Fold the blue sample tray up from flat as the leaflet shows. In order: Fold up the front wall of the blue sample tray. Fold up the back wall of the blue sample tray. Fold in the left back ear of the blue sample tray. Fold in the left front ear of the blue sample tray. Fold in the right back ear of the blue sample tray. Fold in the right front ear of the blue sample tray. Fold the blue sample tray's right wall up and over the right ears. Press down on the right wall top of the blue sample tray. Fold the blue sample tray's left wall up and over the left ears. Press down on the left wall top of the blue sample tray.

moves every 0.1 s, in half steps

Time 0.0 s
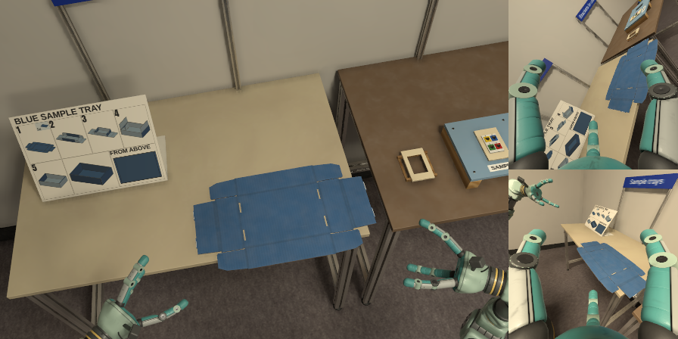C557 R573767356408508539539538584142t500418647i571541647m429541647e624832330 L426756343560507580573537442142t500582647i571459647m429459647e386805251

R501498498 L501498498
Lt500492503i496502502m504502502
Lt500463510i487506506m512507506
Lt500431507i466516510m532519510
Lt500407490i447526507m550530507
Lt500420477i457521504m541524505
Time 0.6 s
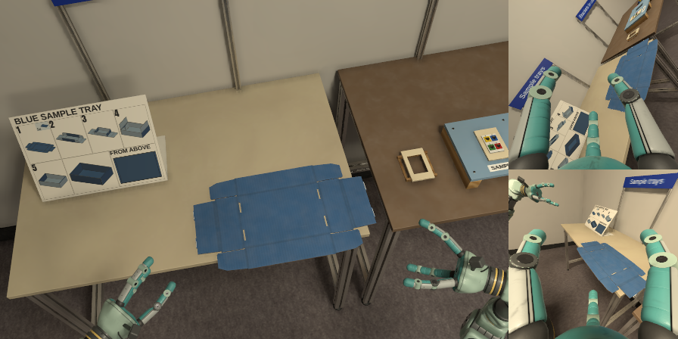C557 R573767356408508539539538584142t500418647i571541647m429541647e624832330 L426756344560507580573537442067t500519656i544471656m454474656e386805251

Lt500451478i474513501m525515501
hold
Lt500494495i492505498m509505498
Lt500503502i488509490m512507490
Lt500520512i493508473m509505473
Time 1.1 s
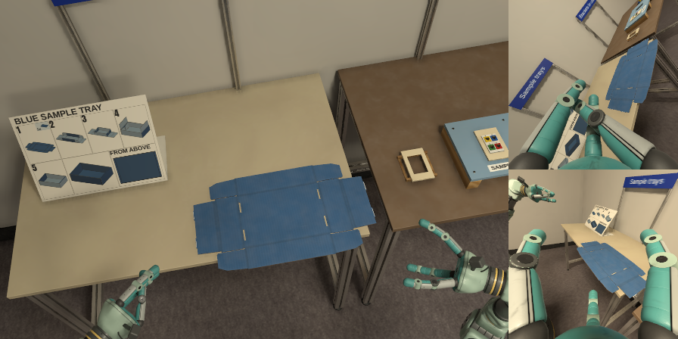C557 R573767356408508539539538584142t500418647i571541647m429541647e624832330 L426756344560507580573537442027t500470634i513488654m485492655e386805251

Lt500527513i500504458m503501458
Li509498462m493495462
Lt500519509
Lt500511505i501497489m501498486
Lt500506502i502498497m497498497
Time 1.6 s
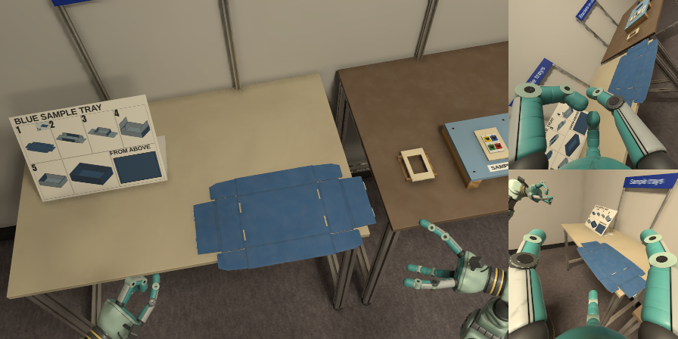C557 R573767356408508539539538584142t500418647i571541647m429541647e624832330 L426756344560507580573537442009t500497647i515492610m485492610e386805251

Lt500503500i501499498m498499498
Rt500508503i497498502m503498502
Rt500537510i482492507m517490507
Rt500569507i462482510m536479510
Rt500592490i451476507m547472508
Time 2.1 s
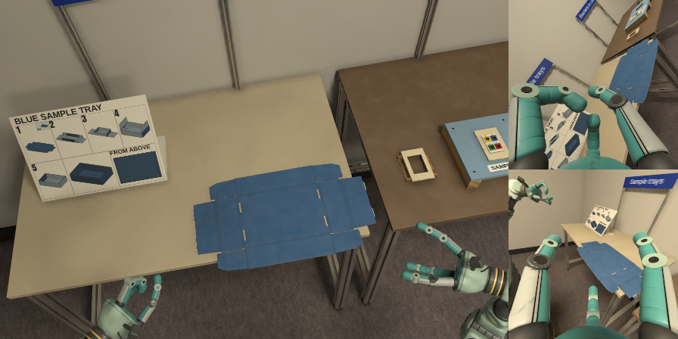C557 R573767356408508539539538584106t500450656i557534653m442533653e624832330 L426756344560507580573537442010t500500647i516491608m483491608e386805251

Rt500581476i455477502m542475503
Rt500549478i471485499
Ri493497500m509495499
Ri497499499m503498498
Rt500495503i496496492m505498492
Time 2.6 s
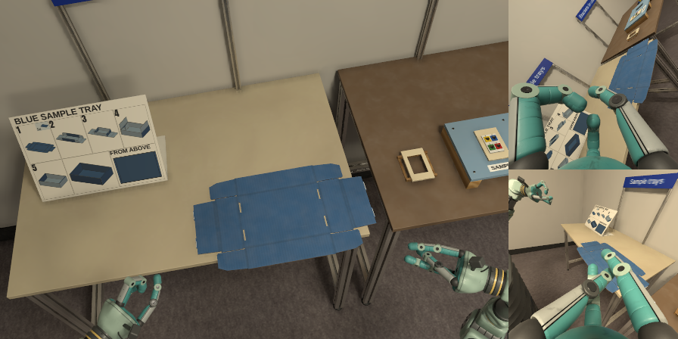C557 R573767356408508539539538584032t500529634i517515656m482510656e624832330 L426756344560507580573537442010t500500647i516491608m483491608e386805251

Rt500482510i492492474m509495474
Rt500473513i500495459m502499459
Rt500477509i506500463m496503463
Ri506504474m494506474
Rt500489505i501503489m499503486
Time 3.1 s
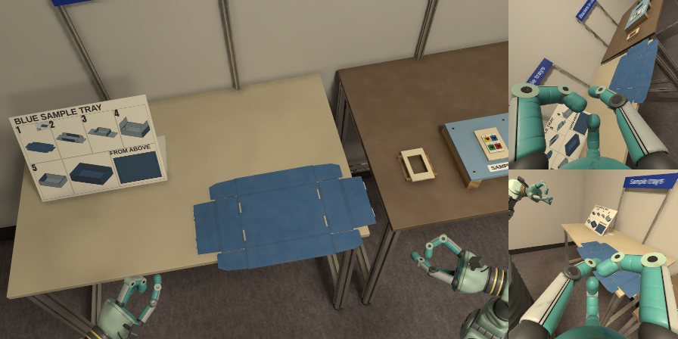C557 R573767356408508539539538584008t500504645i514507613m486508613e624832330 L426756344560507580573537442010t500500647i516491608m483491608e386805251

Rt500496501i503502497m497502495
Rt500498501i501501497
R501494498 L502494496
R501484498e500488500 L502484496e501486503
R501468498e498472499 L502468496e501470503
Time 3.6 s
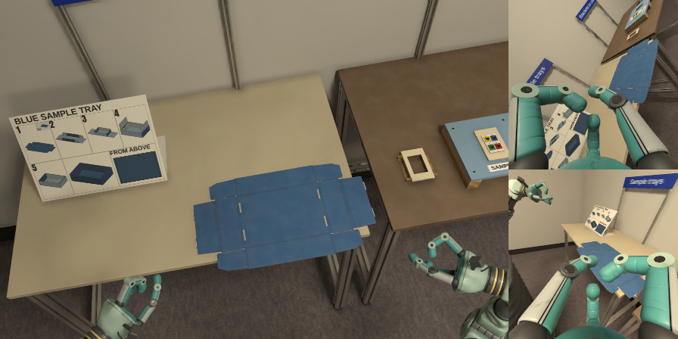C557 R573766356408508539539538584009t500500647i516509608m483509608e624831330 L426756343560507580573537442010t500500647i516491608m483491608e386805251

R502450496e498454499 L501450498e501452503
R502436496e499440502 L501434498e500440504
R502426496e502430505 L501426498e499432506
R501426498e502430505 L501426498e499432506
R501430498e501434503 L501430498e500434504
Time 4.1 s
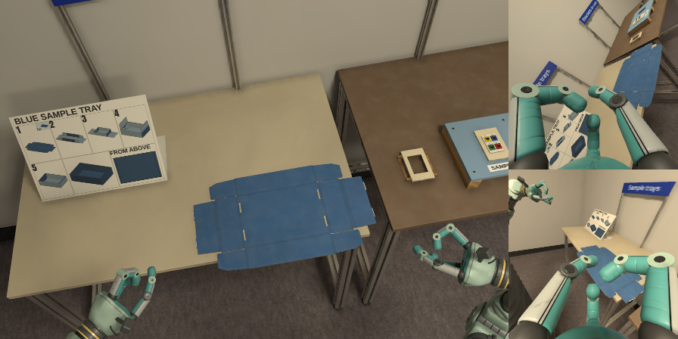C557 R573753356408508539539538584009t500500647i516509608m483509608e625820331 L426743343560507580573537442010t500500647i516491608m483491608e386794251

R501434498e500438500 L502434496e500436504
R501438498e498440499 L502436496e501440503
R502436496e500440500 L502436496e501440503
R502438496e498442499 L503438499e501440503
R502438496e498442499 L503438499e501440503
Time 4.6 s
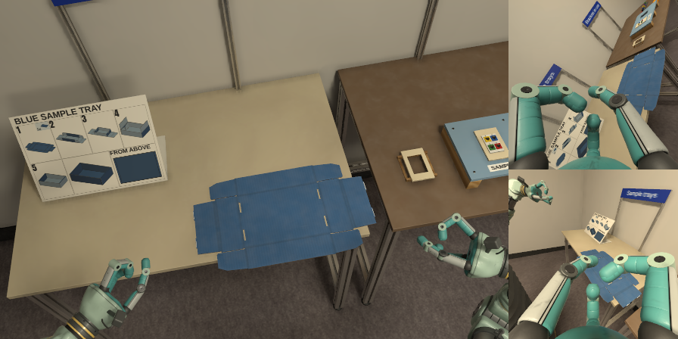C557 R573741356408508539539538584009t500500647i516509608m483509608e625808331 L426731343560507580573537442010t500500647i516491608m483491608e386782251

R501438498e498440499 L503436499e501440503
R501442498e497446497 L502442496e502442501
R501452498e495456491 L502452496e503452497
L502470496
hold
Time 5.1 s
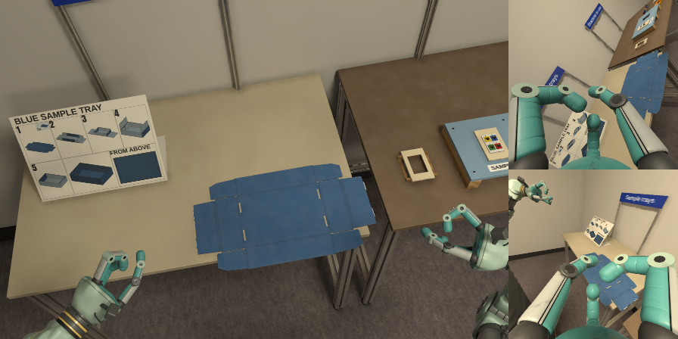C557 R573733356408508539539538584009t500500647i516509608m483509608e624798330 L426722343560507580573537442010t500500647i516491608m483491608e386771251

hold
hold
R503494499 L501494498
B503499499
B510497498
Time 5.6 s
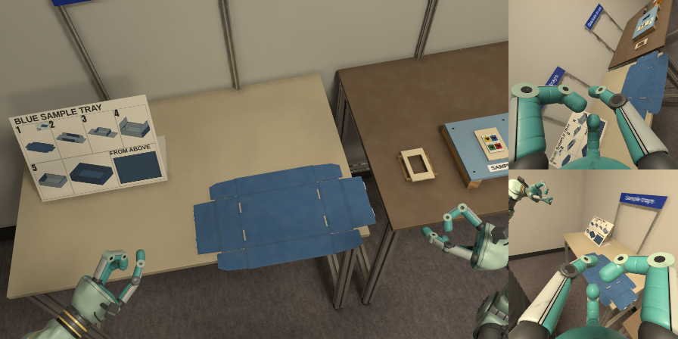C557 R573732356408508539539538584009t500500647i516509608m483509608e625797330 L426722344560507580572537442010t500500647i516491608m483491608e386771251

B519495496
B527492494
B535490492
B542488490
B548486489
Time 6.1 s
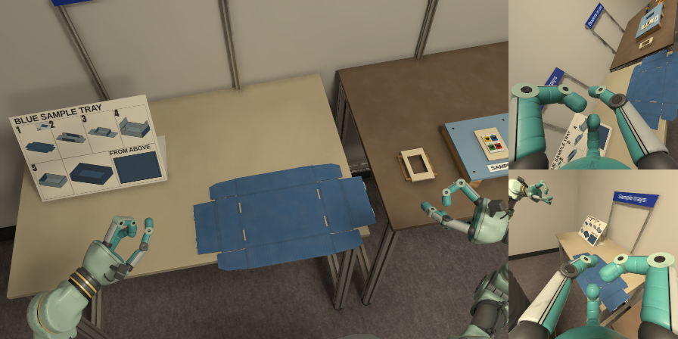C557 R576732373409508541541538583009t500500647i516509608m483509608e626797343 L428722365562507578571537440010t500500647i516491608m483491608e386771270

B553484488
B557484487
B559483486
B559483486
R502498496 B559483486
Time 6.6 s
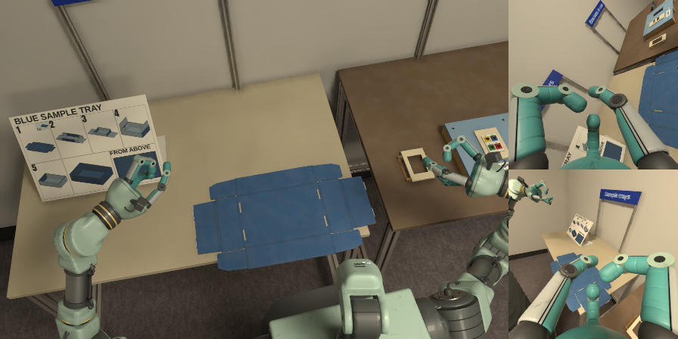C557 R583732401411508546545538581009t500500647i516509608m483509608e631797368 L435722400566507575568537437010t500500647i516491608m483491608e388771307

B557483487
B554484488
B549486489
B544488489
B538489491
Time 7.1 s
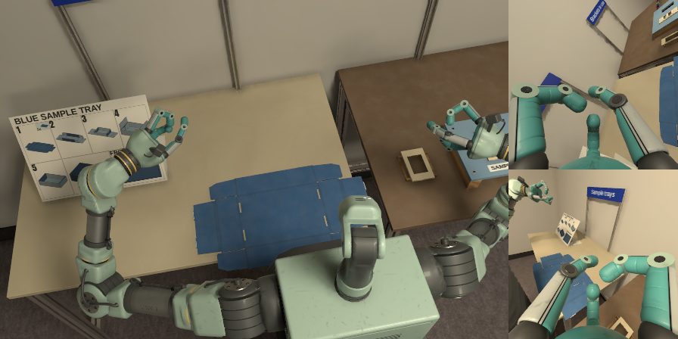C557 R590732426413508549548538579009t500500647i516509608m483509608e637797391 L442722431569507572565537434010t500500647i516491608m483491608e391771340

B531491493
B522494495
B513496497
hold
hold
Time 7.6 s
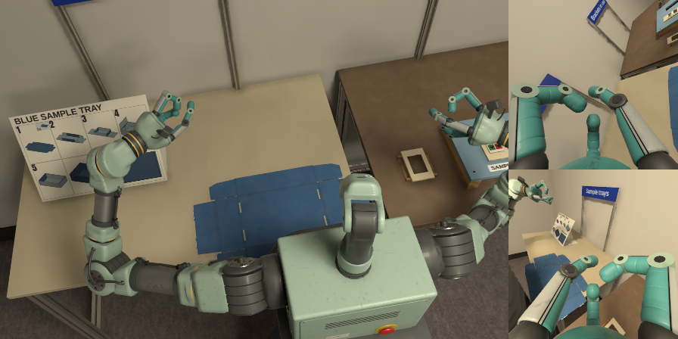C557 R592732433414508550549538578009t500500647i516509608m483509608e639797400 L444722440570507571564537433010t500500647i516491608m483491608e393771353

hold
hold
hold
hold
hold
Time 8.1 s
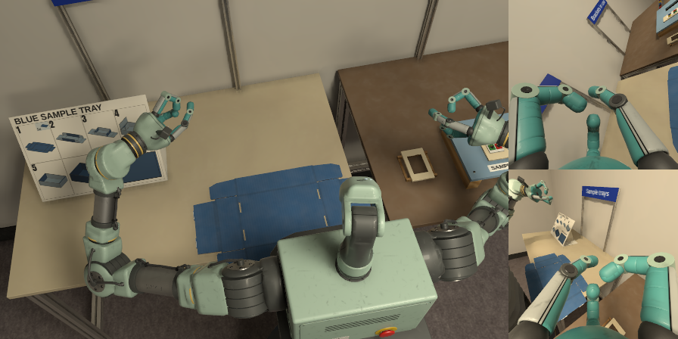C557 R592732433414508550549538578009t500500647i516509608m483509608e639797400 L444722440570507571564537433010t500500647i516491608m483491608e393771353

hold
hold
hold
hold
hold
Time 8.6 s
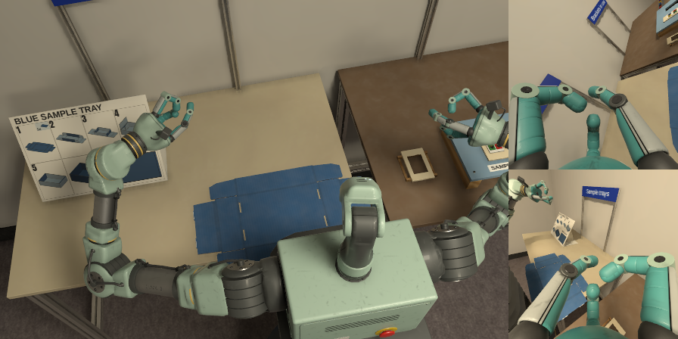C557 R592732433414508550549538578009t500500647i516509608m483509608e639797400 L444722440570507571564537433010t500500647i516491608m483491608e393771353

R488498482490488502500 L510504493490506489500
R473500462481474505500 L519510486477514477500
R453502438464452506500 L530520481458526457500
R441504420452436505500e462486547 L538528477442538442500
R441504404443422501500e454482556 L544532475431546433500
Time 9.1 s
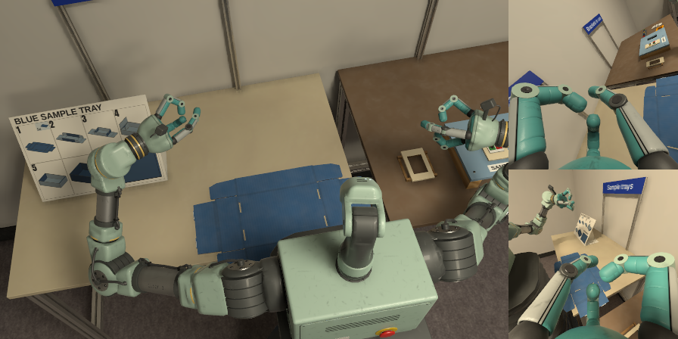C557 R585733423404512527529554579009t500500647i516509608m483509608e637796404 L449725437580505560559507420010t500500647i516491608m483491608e394774355

R449504397439416495500e446480559 L545532472426552430500
R467504392440414487500e447478557 L543526466423556431500
R483502390442412479500e445476557 L541522461421558435500
R502502392446412470500e446474553 L536516457422562438500
R518500399448412464500e446476548 L532512457422564440500
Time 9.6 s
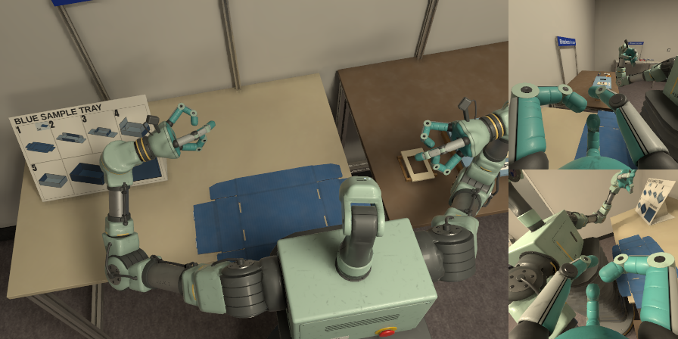C557 R579734402408521465496581558009t500500647i516509608m483509608e627792415 L457730430595488528517446418010t500500647i516491608m483491608e400783361

R535498410451412457500e448478545 L526512457422568444500
R547498422453412453500e446482538 L520512459421570446500
R557496440454412449500 L514510458423574451500
R563492456455412448500 L511510461422576453500
R564488478453412449500 L506512461425580456500
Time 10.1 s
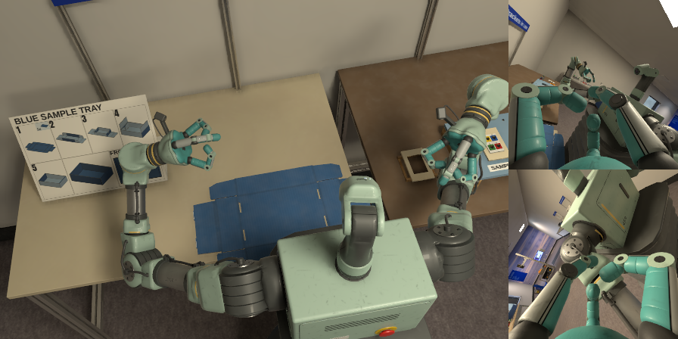C557 R589734387451523416500596527009t500500647i516509608m483509608e617789422 L460732422592461496463416462010t500500647i516491608m483491608e407792365

R561486496449412452500 L504516465424582458500
R549484517439416456500 L503520469426584463500
R531486533430424461500e494556464 L501522472428586466500
R502488545417438466500e513570445 L504526476428590471500
R475494548406456470500e532576427 L505528478430592471500
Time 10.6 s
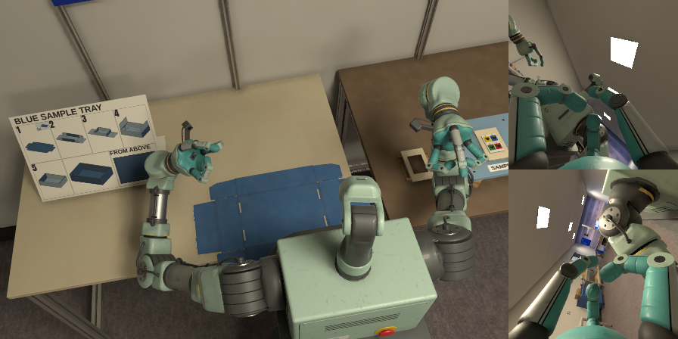C557 R597731391502487401522597488009t500500647i516509608m483509608e614796418 L460736416571434475441426532010t500500647i516491608m483491608e414801365

R446500548399476471500e545576413 L508530482431594474500
R426506549398494468500 L508532486432594477500
R407512547400508463500 L511534490431594478500
R395520546405516458500 L514536493432594481500
R384528545411522450500 L517538496430594480500
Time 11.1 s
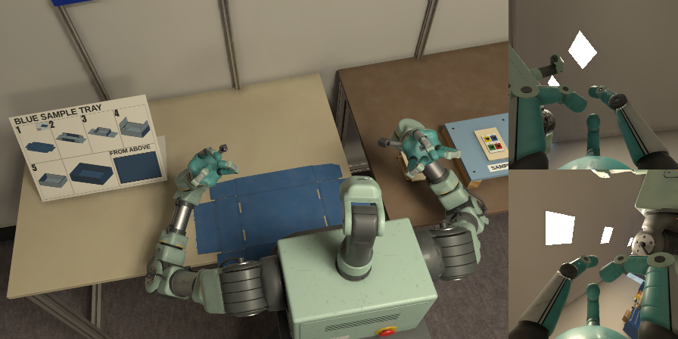C557 R582731402495429430540563434009t500500647i516509608m483509608e624808401 L461742414543413476472462588010t500500647i516491608m483491608e418807362

R378534545417526444500 L522538501429592482500e495510467
R376542544422526438500 L525540507427590483500e485502465
R374550543427526433500e574482445 L530540511424588484500e475492463
R374560543431524428500 L534540517419582486500
R377566542435520424500 L536540522413576490500
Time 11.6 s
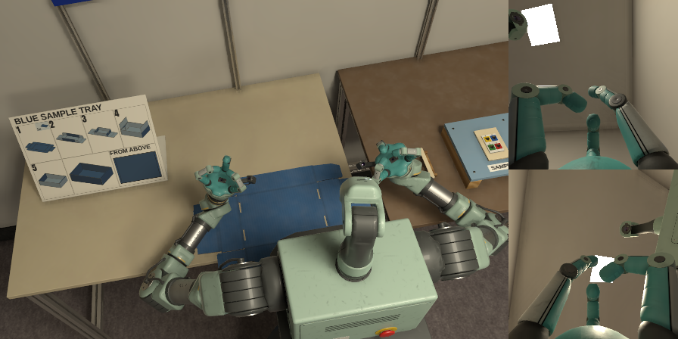C557 R557739412454415475541505409009t500500647i516509608m483509608e637809388 L465749416525403503527510596010t500500647i516491608m483491608e415808355

R381574542439516421500 L538544528408568495500
R388580541439514419500 L538548534403560501500
R395586539438510418500 L536556538398550508500
R404590541438508418500 L533566539396540518500
R414594541435506419500 L527576534395530530500
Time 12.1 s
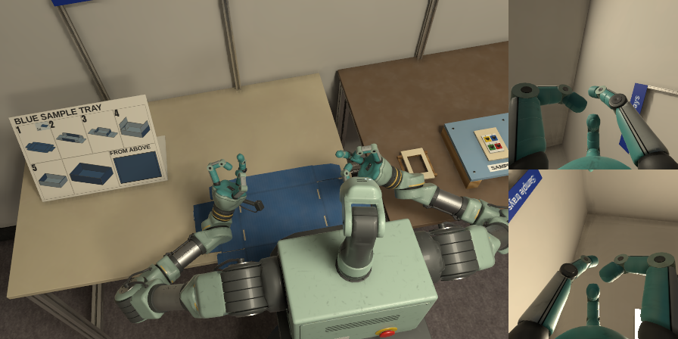C557 R535756421416447510522450417009t500500647i516509608m483509608e646801386 L472760425538423551554563556010t500500647i516491608m483491608e404797345

R422596542433506418500 L519586526397522540500
R431596544430506421500 L506592511402516553500
R435596544428504425500 L495598498409512563500
R436594542425504428500 L480600476417510571500
R436594537425504432500 L467598460425512576500
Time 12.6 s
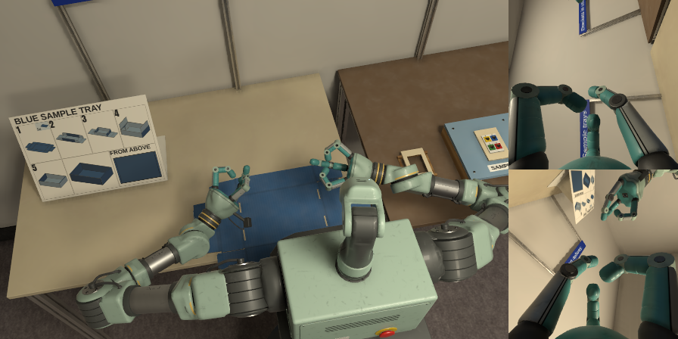C557 R521777431403501524487414450009t500500647i516509608m483509608e646791399 L473780428561483577526597501010t500500647i516491608m483491608e391772336

R435588528428504436500 L458590440435514574500
R435582519434502441500 L455580428445518570500
R437572509443500447500 L455572423456520561500
R446558503454500456500 L462558431468520549500
R458544497464500462500 L467546440477518538500
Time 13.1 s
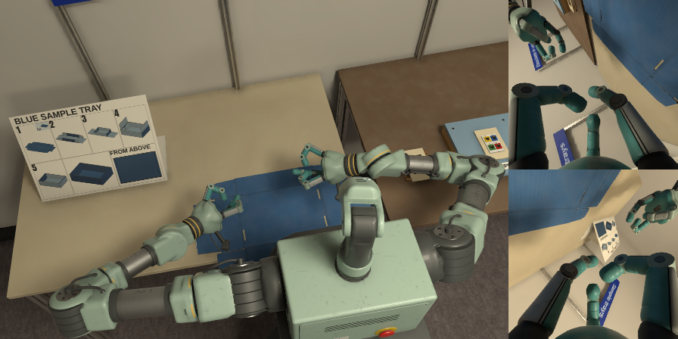C557 R509793434411543517455412487009t500500647i516509608m483509608e631782418 L465796415565534568483594470010t500500647i516491608m483491608e387749325

R466536494472500468500e436472551 L473536447481518529500e502462475
R470532493475500472500 L477532448484518526500e500466476
R470528493476500474500 L479526449486518522500e504466482
R465536489474500469500 L476536439484520526500e503468479
R450554480464500452500 L464556408479532532500
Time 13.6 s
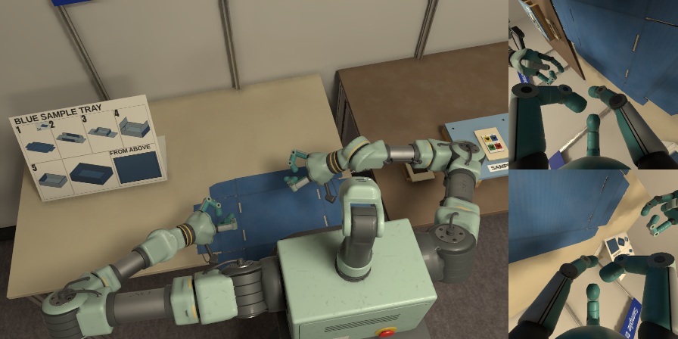C557 R503801433421561507439421502009t500500647i516509608m483509608e619777427 L460804405565552555463585463010t500500647i516491608m483491608e387742320

R439564471459502438500 L454570381474542539500
R441562470462502433500 L454568375476546535500
R457548473471504441500 L463554390480540526500
R478528481 L478532425487528514500
R493512490492502479500
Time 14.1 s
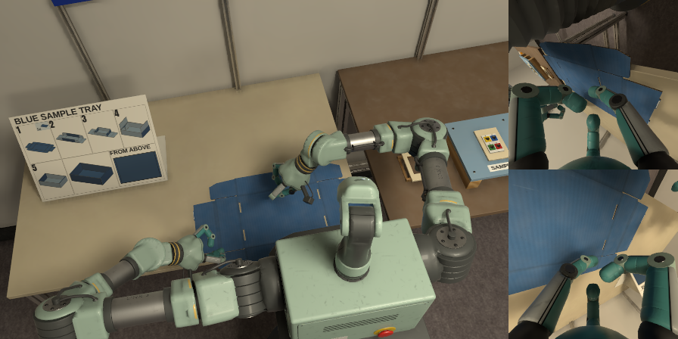C557 R494812428447585493416449517009t500500647i516509608m483509608e596765437 L452816385565569532440572465010t500500647i516491608m483491608e389735314

hold
R503498499499500497500
hold
hold
hold
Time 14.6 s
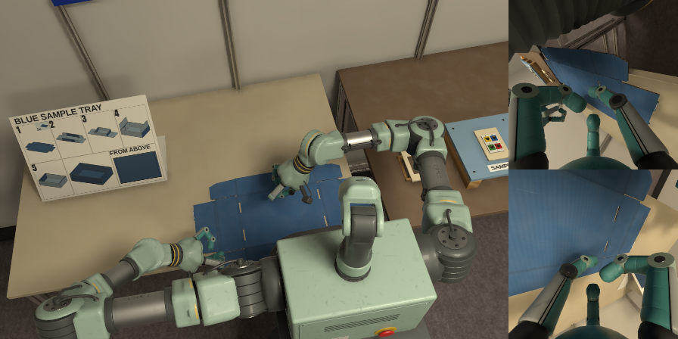C557 R494812428449586492415451518009t500500647i516509608m483509608e593763438 L452816384565570530439571466010t500500647i516491608m483491608e389734314

hold
R504496495 L503496497
hold
hold
L503496497
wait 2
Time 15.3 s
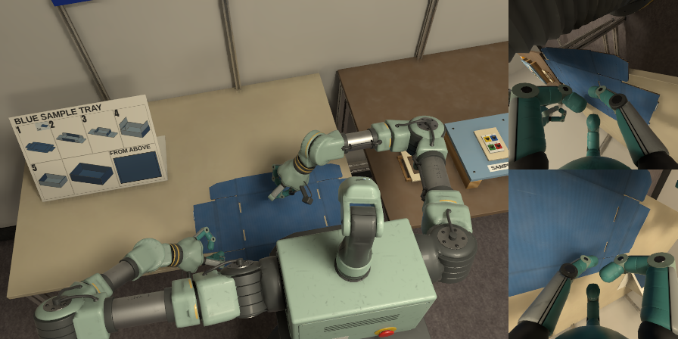C557 R494812428449586492415451518009t500500647i516509608m483509608e594763438 L452816383565570530439571466010t500500647i516491608m483491608e389734314

R499538502 L525514493499498502500
R496580505 L547530488499494502500
R492618508500502500500 L569544482
R492626509 L578546482499494497500
R495612507 L580546482498496495500
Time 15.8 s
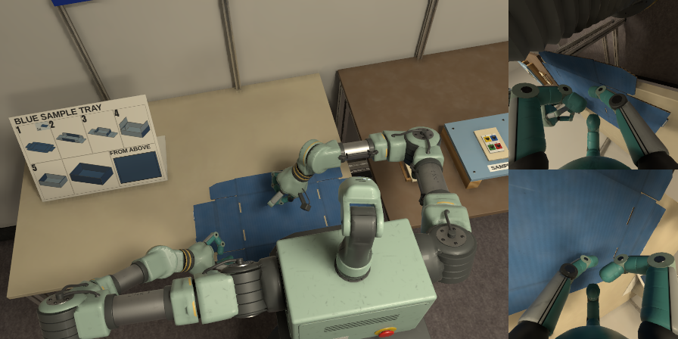C557 R493826429449586492415451518009t500500647i516509608m483509608e593774435 L460822381563571531439570464010t500500647i516491608m483491608e388739318

R498588504 L580546482496500489500
R502554510 L580548482494502489500
R505530518 L575548483491504490500
R508520532t500494504 L558536488
R507514538t500488507 L533520495495502496500
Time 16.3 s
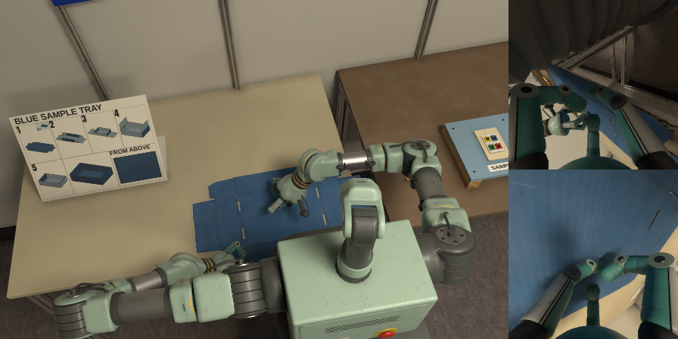C557 R492836431448585492415450518017t500512640i516509608m483509608e592781432 L474831378568568528443573461010t500500647i516491608m483491608e387754325

R508512532t500485508
Rt500483509
R509512510t500482510
Rt500481510
Rt500480511
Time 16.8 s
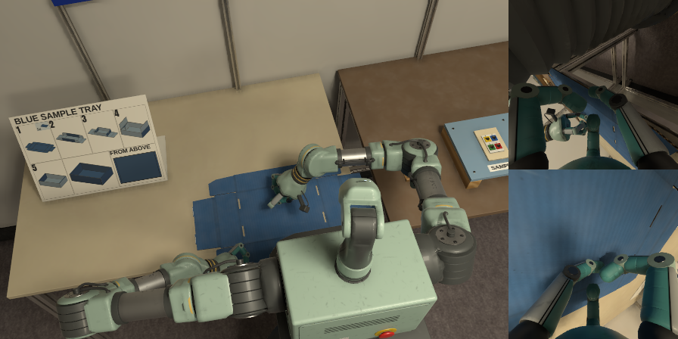C557 R492836434448585492415450518017t500511640i516509608m483509608e592780433 L476832378569567527444573461010t500500647i516491608m483491608e387756326

Rt500478512
Rt500480511
Rt500478512
Rt500476512 L504498500
Rt500475513 L504498502
Rt500473513
R509516504t500471514 L504498502
Rt500469514
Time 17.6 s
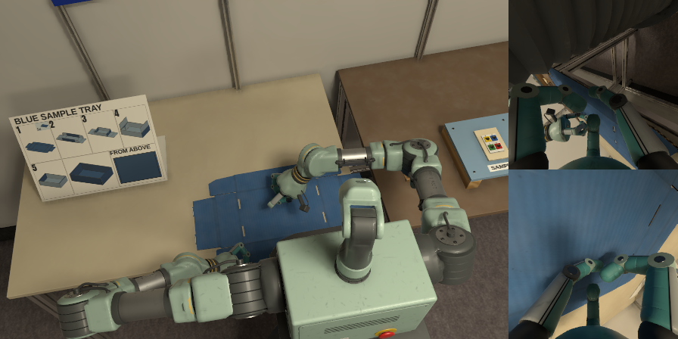C557 R492835435448585493416450518015t500509641i516509608m483509608e592780433 L476832378569567527444573461010t500500647i516491608m483491608e387757326

Rt500467514
Rt500466514
Rt500464515
Rt500463515 L503508499503498503500
R512520503t500462515 L500526500505492509500
Rt500460514 L498544499510486513500
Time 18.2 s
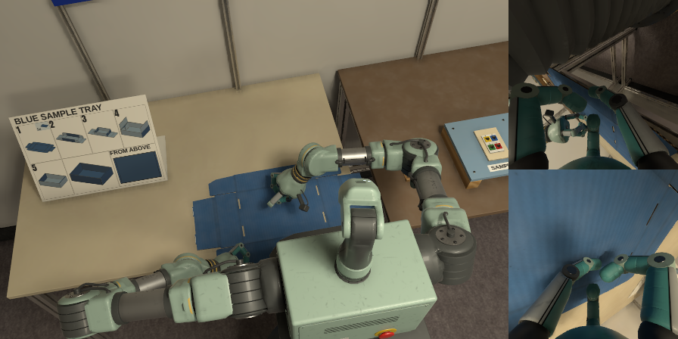C557 R492835435447585493416449518013t500506643i516509608m483509608e592780433 L476833378568568528443573461010t500500647i516491608m483491608e388757326

R514522502 L496546509510484513500
R514522502 L496532535e508544501
R514520502t500461513 L496512555504494506500
Rt500461513 L497492551
R514518502t500460513 L500474535
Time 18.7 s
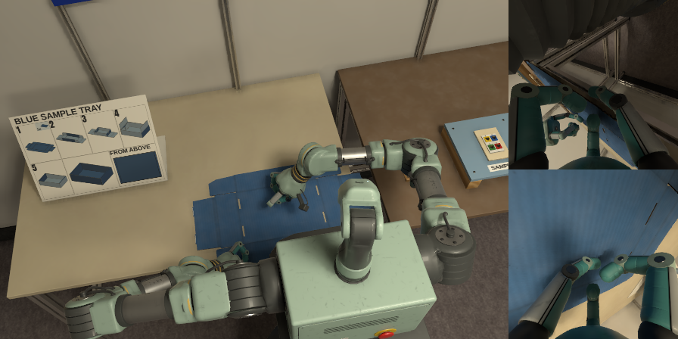C557 R491834435447585493416449518012t500505644i516509608m483509608e592779433 L474839384562570535442571460010t500500647i516491608m483491608e389765327

Rt500460513 L500456520497502501500
R514518502t500460513 L502440516493506501500
R512518499 L503424528486510503500
Rt500462512 L506418546484510506500
R512520499 L507420569486506511500
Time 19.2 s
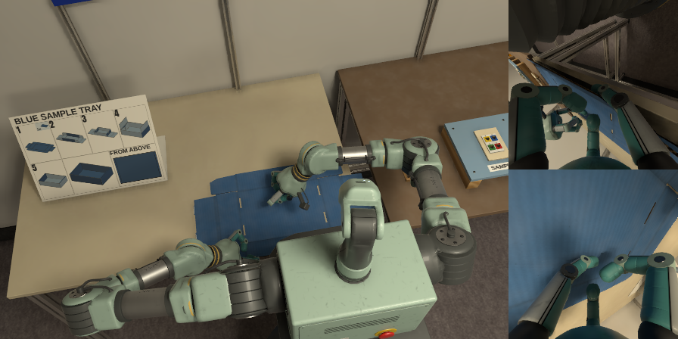C557 R492833436447585493416449518010t500501647i516509608m483509608e593779433 L474829389561573529439568458013t500505649i516491608m483491608e388761330

R511520496t500463511 L511436584492500518500t500493497
Rt500462510 L515458596497496523500t500492496
R511520496t500465510 L515484600500494524500t500491496
L514506598499494523500t500490495
Rt500467509 L511520585496496518500t500489494
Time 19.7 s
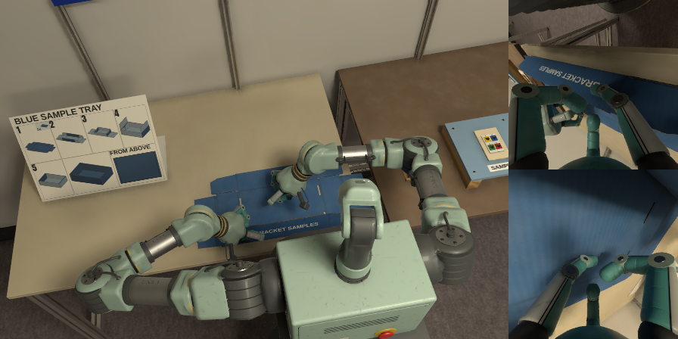C557 R492833436448585493416449518009t500500648i516509608m483509608e593778433 L476823405551582526432558455011t500502648i516491608m483491608e391770346

L508522562
Rt500468509 L504518537
Rt500469509
Lt500502502
R510520493t500470510 L500506511501498503500t500503503
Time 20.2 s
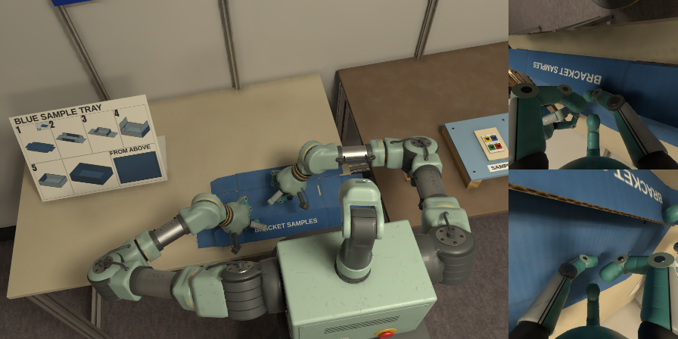C557 R492833436448585494416449518009t500500646i516509608m483509608e593778433 L476825411548584525430554453015t500491641i516491608m483491608e394774353

Lt500505504
hold
hold
Rt500470510 Lt500506505
Lt500508505
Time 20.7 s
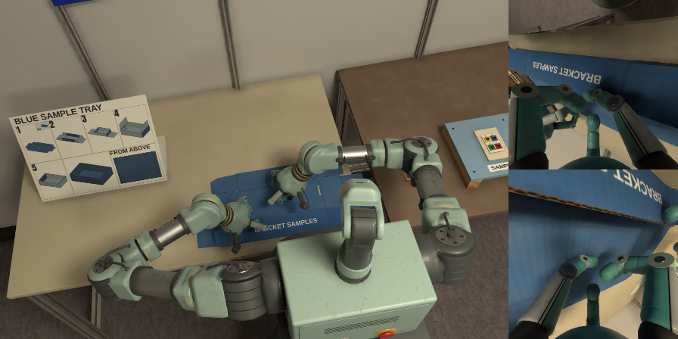C557 R492833436448585494416449518009t500500646i516509608m483509608e593778433 L476825411547584526430554454015t500491642i516491608m483491608e394774353

Lt500509506
Lt500510506
Rt500471510 Lt500511507
Lt500512507
L500506509t500513508
Lt500515508
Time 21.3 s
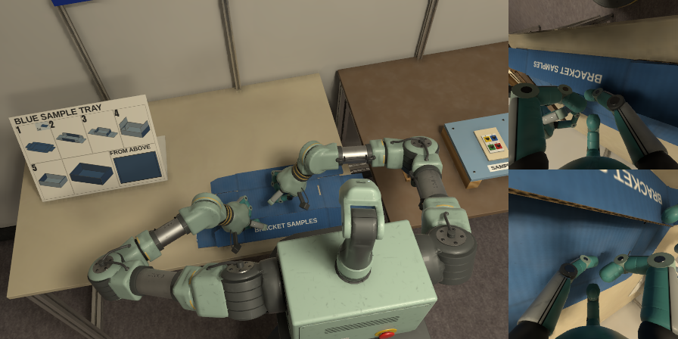C557 R492833436448585494416449518009t500500646i516509608m483509608e593778433 L477825412548584526430554454014t500493642i516491608m483491608e394774353

Lt500516509
Lt500517509
Lt500518509
Lt500519510
L500502496498500504500t500520510
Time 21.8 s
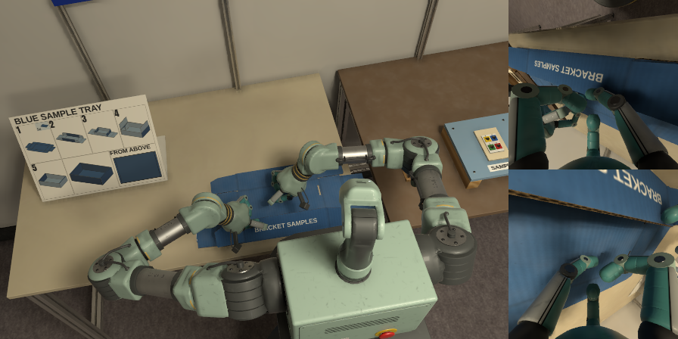C557 R492833436448585494416449518010t500501646i516509608m483509608e593778433 L477824412548584526430554454013t500495644i516491608m483491608e394774353

R509516495 L504484467495500507500t500521510
R509514495 L509474439490502507500t500521510
R509512495t500471509 L511476420482508501500t500519508
R510510493 L513486416476512494500
R510510493t500472509 L513502425477514492500t500505501
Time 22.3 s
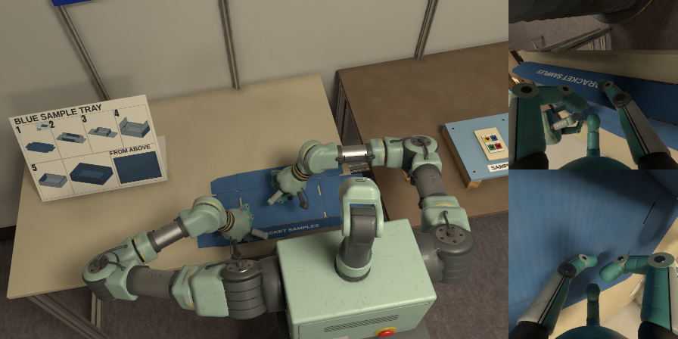C557 R492833436448585493415450518011t500497647i516509608m483509608e593778433 L478821401548586517428550452021t500517654i516491608m483491608e392771351

R506504496t500475509 L509494439482516492500t500496498
R498496499t500475508 L498456460491524496500t500486494
R493488501t500476508 L487426485501528498500t500484493
R490482502 L480426515511526505500t500488495
R489480504t500484506 L480448535518518510500t500494497
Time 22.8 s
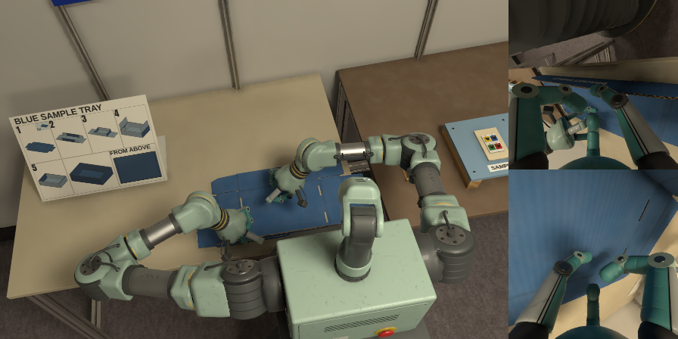C557 R491830436449585493415450518018t500487651i516509608m483509608e591776434 L476813396551586507422550462011t500502648i516491608m483491608e390765349

R489478504t500488504 L480470550523512512500
R496480498498506499500t500492503 L478482565523512512500
R512486483499518497500t500495502 L474492589518520510500
R527490468499532497500t500503500 L468500613511530509500
R540496459499540497500t500514496 L465506629508538508500
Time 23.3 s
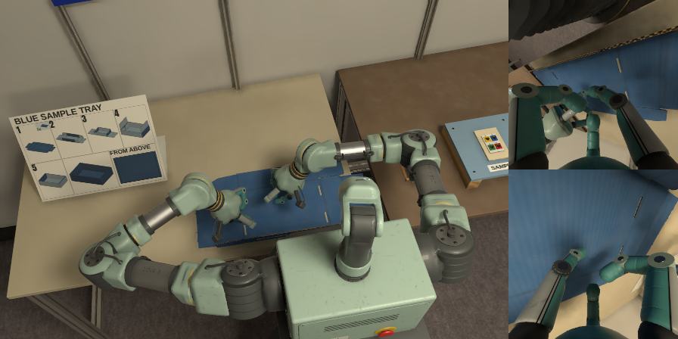C557 R492828434450586497416452527022t500481654i516509608m483509608e591774435 L471811411546588511415548478010t500500647i516491608m483491608e392765356

R546498455501546498500t500518494 L470510638505542509500
R549498454498546499500t500515494 L487514640504544506500
R548500451498548499500t500510495 L504518639503544508500
R548502451498548499500 L525524638503542508500
R542510453499548497500 L539528635503542508500
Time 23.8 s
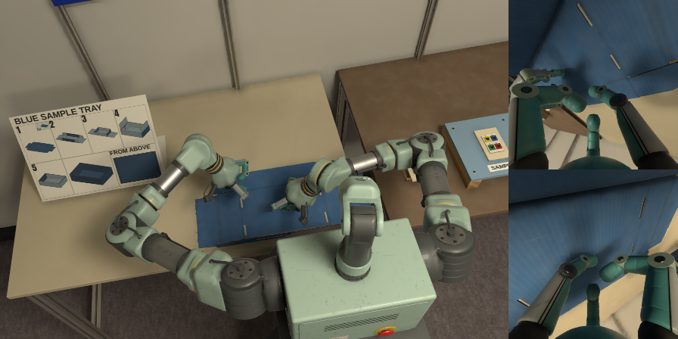C557 R501829426452587512428453551009t500500647i516509608m483509608e597775434 L470815438544590500410544504010t500500647i516491608m483491608e402769378

R534522462499548497500 L548530635504542506500
R525534474499542497500 L552530632506542507500
R514544482500530500500 L553532633506542507500
R508542491 L558534628505542509500
R504530495 L569542616505542509500
